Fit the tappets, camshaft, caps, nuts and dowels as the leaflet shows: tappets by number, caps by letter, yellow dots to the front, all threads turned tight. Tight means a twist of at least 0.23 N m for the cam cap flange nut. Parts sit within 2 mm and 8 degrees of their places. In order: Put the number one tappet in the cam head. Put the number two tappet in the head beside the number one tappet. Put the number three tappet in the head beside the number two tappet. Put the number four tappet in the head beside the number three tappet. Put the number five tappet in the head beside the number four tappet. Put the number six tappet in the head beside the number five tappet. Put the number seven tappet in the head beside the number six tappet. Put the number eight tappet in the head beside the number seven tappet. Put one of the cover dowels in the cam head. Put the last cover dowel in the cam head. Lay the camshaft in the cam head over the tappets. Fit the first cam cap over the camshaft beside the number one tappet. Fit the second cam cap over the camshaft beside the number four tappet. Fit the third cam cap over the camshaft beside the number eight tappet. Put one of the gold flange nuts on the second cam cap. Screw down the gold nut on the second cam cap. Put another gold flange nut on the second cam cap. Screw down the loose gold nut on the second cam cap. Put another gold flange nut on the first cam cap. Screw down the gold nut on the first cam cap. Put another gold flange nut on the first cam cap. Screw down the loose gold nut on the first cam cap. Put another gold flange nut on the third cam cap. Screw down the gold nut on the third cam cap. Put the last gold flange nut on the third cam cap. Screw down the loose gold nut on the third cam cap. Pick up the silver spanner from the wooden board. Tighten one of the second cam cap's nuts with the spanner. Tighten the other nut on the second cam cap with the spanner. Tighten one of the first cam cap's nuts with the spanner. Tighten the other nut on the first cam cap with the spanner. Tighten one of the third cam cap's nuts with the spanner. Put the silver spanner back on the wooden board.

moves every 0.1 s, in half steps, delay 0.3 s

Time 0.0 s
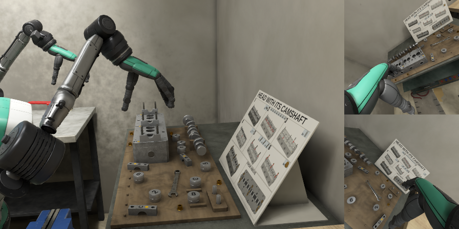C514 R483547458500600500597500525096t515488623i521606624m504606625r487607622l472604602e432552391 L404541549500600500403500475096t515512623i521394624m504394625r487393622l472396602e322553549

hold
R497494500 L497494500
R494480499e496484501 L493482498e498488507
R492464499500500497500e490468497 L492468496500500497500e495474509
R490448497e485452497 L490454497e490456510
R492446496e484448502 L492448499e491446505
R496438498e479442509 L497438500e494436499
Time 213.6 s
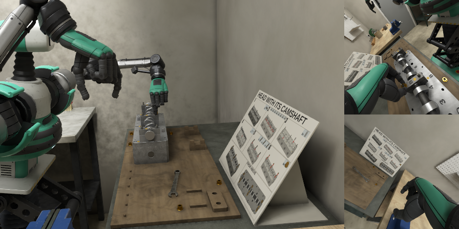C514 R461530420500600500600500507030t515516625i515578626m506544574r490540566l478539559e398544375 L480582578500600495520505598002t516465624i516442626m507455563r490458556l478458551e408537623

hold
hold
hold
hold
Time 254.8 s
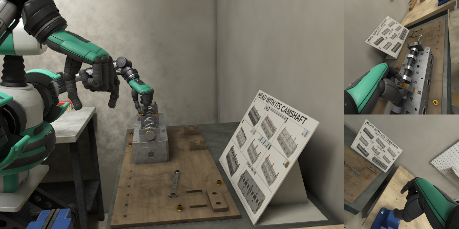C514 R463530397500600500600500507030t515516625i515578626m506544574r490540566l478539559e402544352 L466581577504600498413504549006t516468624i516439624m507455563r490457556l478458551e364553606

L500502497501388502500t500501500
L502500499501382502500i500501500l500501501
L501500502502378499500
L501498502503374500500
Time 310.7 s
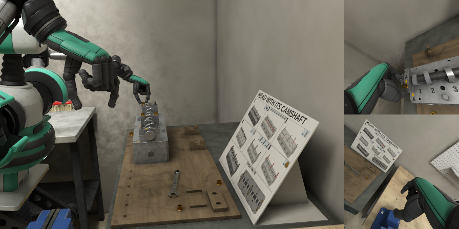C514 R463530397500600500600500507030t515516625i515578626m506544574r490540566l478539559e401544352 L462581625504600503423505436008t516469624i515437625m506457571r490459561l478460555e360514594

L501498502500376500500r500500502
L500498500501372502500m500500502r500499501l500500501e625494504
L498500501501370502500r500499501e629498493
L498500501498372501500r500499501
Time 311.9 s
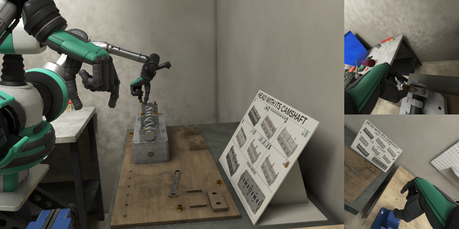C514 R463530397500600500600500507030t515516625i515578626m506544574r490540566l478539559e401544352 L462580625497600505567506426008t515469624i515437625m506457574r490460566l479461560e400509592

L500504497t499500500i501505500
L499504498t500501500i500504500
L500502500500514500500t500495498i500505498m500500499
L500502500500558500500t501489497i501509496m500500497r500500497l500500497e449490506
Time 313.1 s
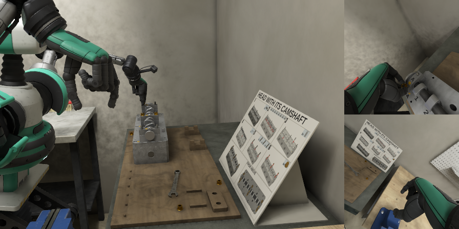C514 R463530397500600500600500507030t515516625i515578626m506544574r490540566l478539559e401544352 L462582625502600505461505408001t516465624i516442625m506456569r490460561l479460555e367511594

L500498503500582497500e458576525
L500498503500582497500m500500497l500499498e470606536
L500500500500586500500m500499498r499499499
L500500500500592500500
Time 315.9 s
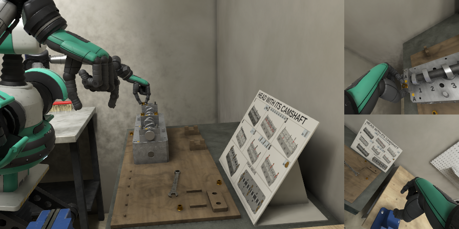C514 R463530397500600500600500507030t515516625i515578626m506544574r490540566l478539559e401544352 L462581625504600503415505447006t516468624i516440625m507455564r490457556l478458550e357521597

L501500502500388500500
L500500500500406500500
L498502501498422501500e574558526
L494500502500430503500e568532513
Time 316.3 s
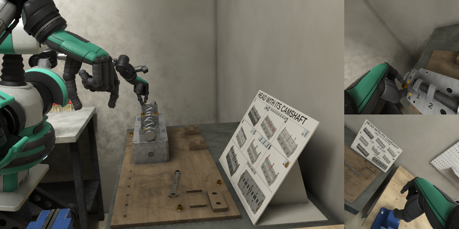C514 R463530397500600500600500507030t515516625i515578626m506544574r490540566l478539559e401544352 L463581625502600505470505405006t516468624i516440625m507455564r490457556l478458550e371524602

L491502505500426503500e571474490
L494500502500420503500i500499500m500500501r500501501l500500501e581420465
L499498498498416501500e594404448
L503498498500438500500r500500501e571434455
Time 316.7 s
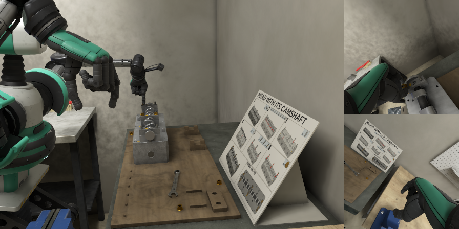C514 R463530397500600500600500507030t515516625i515578626m506544574r490540566l478539559e402544352 L462581625499600505524505403006t516468624i516440625m507455564r490457556l478458550e385528604

L503498500500470500500
L498500501i499500500l501501500
Lm500500502r500501502l500501501
hold
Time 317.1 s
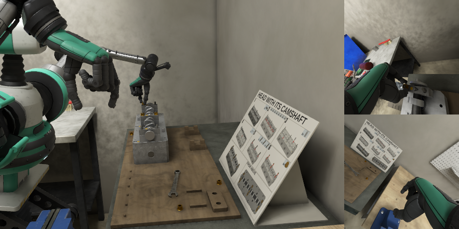C514 R464530397500600500600500507030t515516625i515578626m506544574r490540566l478539559e402544352 L462581625496600505567506426007t516469624i516439625m507455565r490457557l478458551e399515596

Lm500501501l500500501
L500500500t499500500i500503500m499501508r500502508l501502508
L500502500499500498500i500504500l501502507
L502504499i500504500
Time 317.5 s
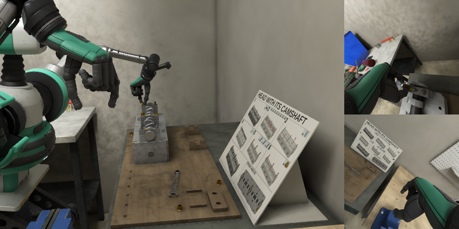C514 R463530397500600500600500507030t515516625i515578626m506544574r490540566l478539559e402544352 L462581625496600504568506426007t516469624i515439625m507456566r490458559l478459552e399515596

L500504497
L500504497500514500500t501495499i501504499
L500500500500558500500t501491498i502508497m500500497r500500497l501500498
L500498503500600500500t501487496i502513495e405500515
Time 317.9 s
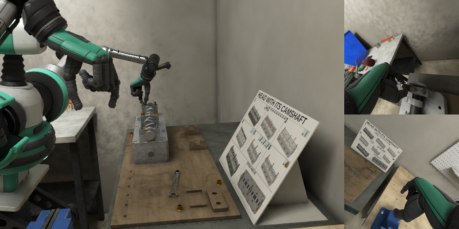C514 R463530397500600500600500507030t515516625i515578626m506544574r490540566l478539559e402544352 L462581625497600504568505427006t515469624i516441626m506456574r490460566l478461559e398515596

L500498500502618499500m500500497r500500497l501499497e386498510
L499498498502618499500m500500497r500500497e384494497
L499498498502620499500m500500497r500500497l500500498
L500498500500622500500m500500497r500500497l500500498e393494477
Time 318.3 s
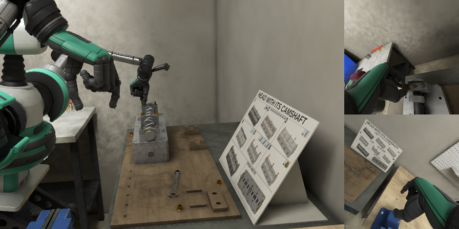C514 R464530397500600500600500507030t515516625i515578626m506544574r490540566l478539559e401544352 L462582625499600504527505404002t516466624i516443625m506456571r490460564l479461557e383516599

L500498500500612500500m500500497r500500497l500500498
L499498498502596499500
L500498500500588497500i502512496m500500497r500499498l500499498
L498498501499584498500e464552513
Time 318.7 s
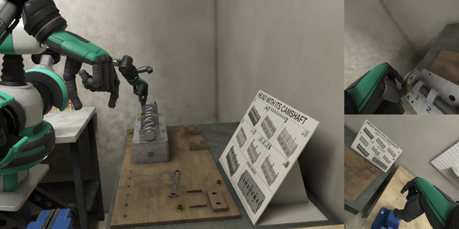C514 R463530397500600500600500507030t515516625i515578626m506544574r490540566l478539559e401544352 L463582625502600504446505416001t516466624i516443625m506456568r490460560l479460555e363515596

L498498501499582498500m500500497r500499498l500499498e474586528
L500498500500584500500
L500498500500590500500
L500498500500598500500m500499499r499498499l500499499
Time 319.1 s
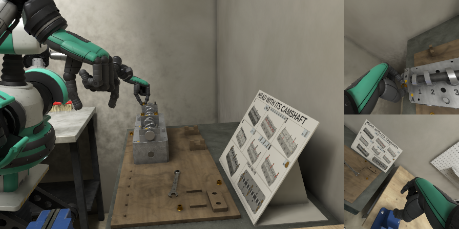C514 R463530397500600500600500507030t515516625i515578626m506544574r490540566l478539559e401544352 L462582625505600502408505462001t516465623i516442625m506456565r490459558l478459552e355526598

L502498499502608499500
L502498499502618499500
L500498500500624500500
L500500500500626500500
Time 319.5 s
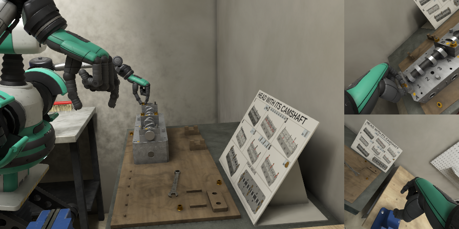C514 R463530397500600500600500507030t515516625i515578626m506544574r490540566l478539559e401544352 L462582625505600498403505525002t516466624i516443625m506455563r490458556l478458551e362540604

L500500500500600500500
L499498498501554502500
L499498498
L497498500501502502500
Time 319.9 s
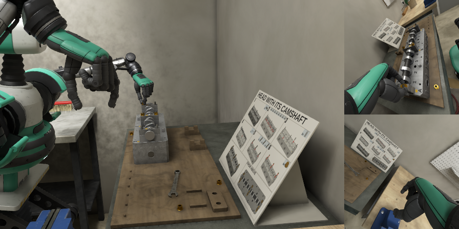C514 R463530397500600500600500507030t515516625i515578626m506544574r490540566l478539559e401544352 L463582625504600495455506589002t517466624i516443625m506455562r490457556l478458551e387550607

Lt498492498i501506498
Lt498495499i501503499m500500501l501501501
L500498500501472502500t499497499i500502499l500500501
L500496500501426502500t501500500i500501500m500500499l500499500
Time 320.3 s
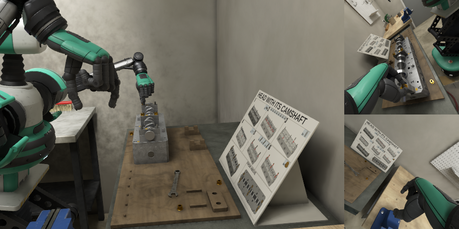C514 R463530397500600500600500507030t515516625i515578626m506544574r490540566l478539559e401544352 L463582625503600495468506594003t516467624i516444625m506455562r490457556l478458551e390551607

L497494500500388500500t501500500i500499500m500500499l500499499e364452494
L494494499499374498500t501501500i500499500
L497498500499378498500t501501499i500499499
L498500501499386498500
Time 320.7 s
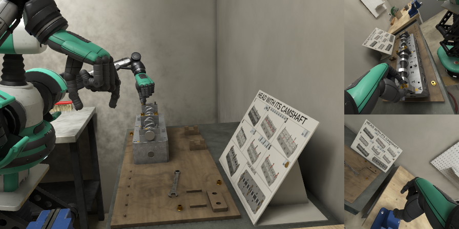C514 R464530397500600500600500507030t515516625i515578626m506544574r490540566l478539559e401544352 L463582625503600497439504579005t516468624i516442625m506455563r490457556l478457551e375546607

L500500503500394497500t500499500
L500498503500402497500
L500498500502408499500
L500498497502412499500i499501500
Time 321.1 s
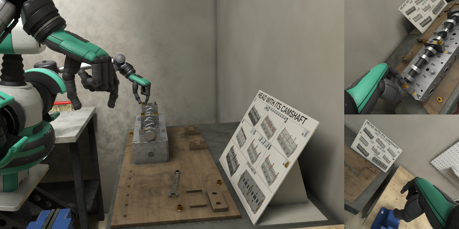C514 R463530397500600500600500507030t515516625i515578626m506544574r490540566l478539559e401544352 L462581625505600499401505509007t517469623i516440625m506455562r490457556l478457550e356535601

L500498497502412499500
L502500499500410500500e534480504
L501500502500404500500
L501500502500390500500i500502500
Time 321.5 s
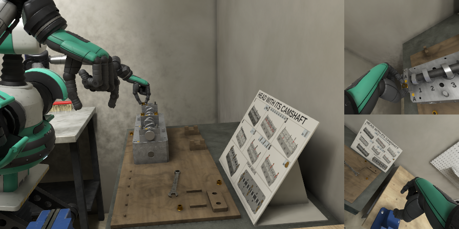C514 R463530397500600500600500507030t515516625i515578626m506544574r490540566l478539559e401544352 L462581625504600503419505442006t517468624i515439625m506455562r490457556l478457550e357521597

L500500500500390500500i500502500
L500500500500412500500i500501500
L498500501500438503500
L497500500500450503500
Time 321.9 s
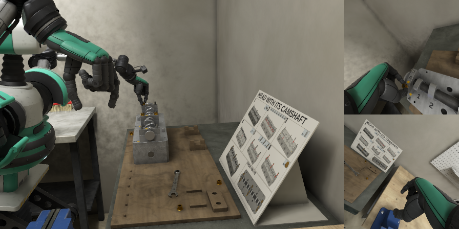C514 R463530397500600500600500507030t515516625i515578626m506544574r490540566l478539559e401544352 L463581625502600505476505403006t517468624i516440625m506455562r490457556l478457550e370525602

L496502501498452501500i500501499e548544513
L495502504498450501500e546498500
L495502504498438501500e557432479
L497498500501426502500e574394458
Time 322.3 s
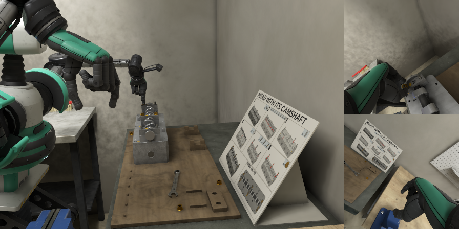C514 R463530397500600500600500507030t515516625i515578626m506544574r490540566l478539559e401544352 L463581625500600506512506401006t517468624i516440625m506455562r490457556l478457550e381535606

L500498497501422502500e585400447
L503498498500446500500t500497499
hold
hold
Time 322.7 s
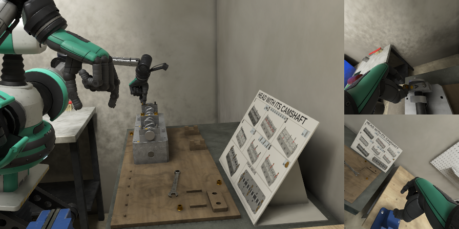C514 R463530397500600500600500507030t515516625i515578626m506544574r490540566l478539559e402544352 L462581625497600505554506416007t516470624i516441625m506455562r490457556l478457550e395519599

hold
L498498501500500500500
Lt501498500
L500500500t499501501i500502501m500502512r500503510l501504509e504492495
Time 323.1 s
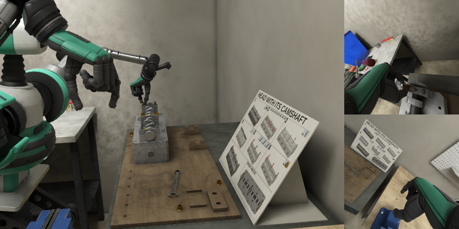C514 R463530397500600500600500507030t515516625i515578626m506544574r490540566l478539559e402544352 L462581625497600504568505427006t516469624i516441625m506455562r490457556l478457550e398517597

L502504499e505488494
L500504497497500500500t499501500i500503500r500501508e507486492
L500504497t500496499e504488492
L500504500500522500500t500491498i501508497m500500499r500499499l500499499e483490498
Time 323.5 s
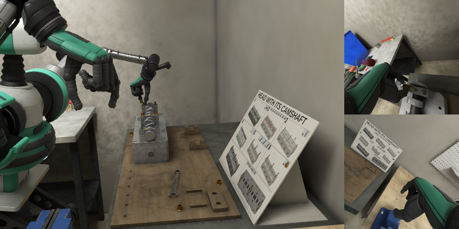C514 R463530397500600500600500507030t515516625i515578626m506544574r490540566l478539559e402544352 L462581625497600504568505427005t516469624i516441626m506457569r490460561l478461555e398516597

L501500502502570499500t501488497i502511496m500500497r500500497l501500497
L500498500502608499500t501489497i502512496l501499497e395508521
L499498498502622499500t502488497i502511496m500500497r500500497e380508512
L500498500502622499500i502512496m500500497r500500497l501499498
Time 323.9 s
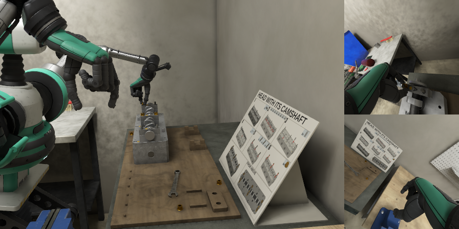C514 R464530397500600500600500507030t515516625i515578626m506544574r490540566l478539559e401544352 L462582625497600504560505420002t515467624i516442625m506457573r490459565l478461559e394514597

L500498500500624500500m500500497l500500498e387494482
L500498500500620500500t500489496m500500497r500500497l500500498
L500498500502606499500
L500498500502594499500m500500497r500499497l500499498e441526495
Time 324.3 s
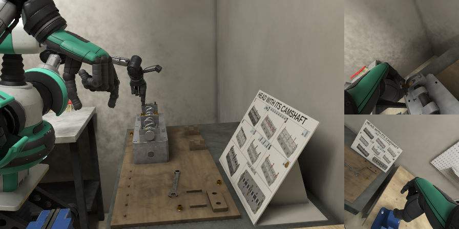C514 R463530397500600500600500507030t515516625i515578626m506544574r490540566l478539559e401544352 L462582625501600505480505402001t516466624i516443625m506457569r490460561l479460555e370515598

L500498500499586498500
L500498500499584498500m500500497r500499498l500499498e468568520
L500498500502586499500e479592529
L500498500502590499500
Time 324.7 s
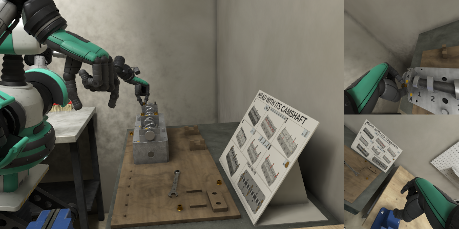C514 R463530397500600500600500507030t515516625i515578626m506544574r490540566l478539559e401544352 L462582625504600502415505447001t516465624i516443625m507456566r490459558l478459553e357519596

L500500500500596500500t500489497m500499499r500499499l500499499
L502498499500600500500
L502498499500612500500
L500500500502622499500
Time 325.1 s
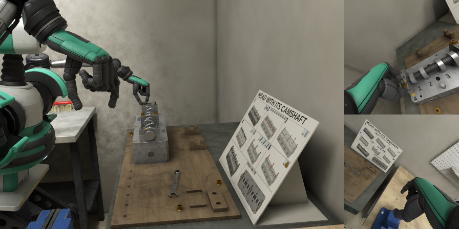C514 R463530397500600500600500507030t515516625i515578626m506544574r490540566l478539559e401544352 L462582625506600499400506505001t516466624i516443625m507456564r490458557l478459551e357536602

L500500500502626499500
L500500500500622500500
L499500498500582503500
L499500498500536503500
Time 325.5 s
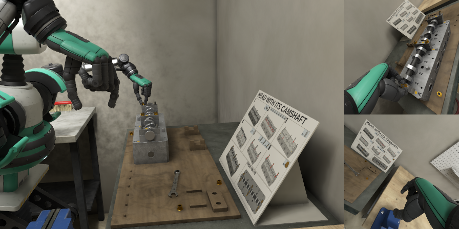C514 R463530397500600500600500507030t515516625i515578626m506544574r490540566l478539559e401544352 L463582625505600497428506569002t516466624i516443625m507455563r490458556l478458551e377547607

hold
hold
hold
hold
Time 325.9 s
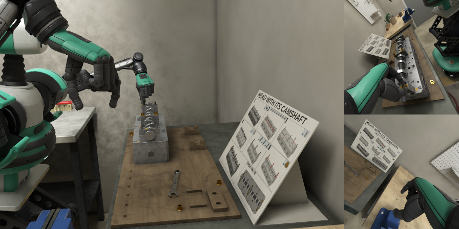C514 R464530397500600500600500507030t515516625i515578626m506544574r490540566l478539559e401544352 L463582625503600494468506594002t516467624i516444625m507455563r490458556l478458551e391551607

L500498500501450502500t500493498i501506498
L500496500501402502500t500499500i500501500
L497494500500376500500t500501500i500499500e353442487
L497494500499374498500t500502500i500499500
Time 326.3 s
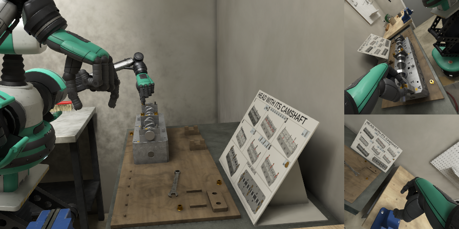C514 R464530397500600500600500507030t515516625i515578626m506544574r490540566l478539559e401544352 L463582625502600495465506594002t516467624i516444625m507455563r490458556l478458551e387550608

L497496500500380497500t501502500i500498500e391448468
L498498501500390497500t501502500
L500498503500398497500t500501500i499499499
L500500500502406499500
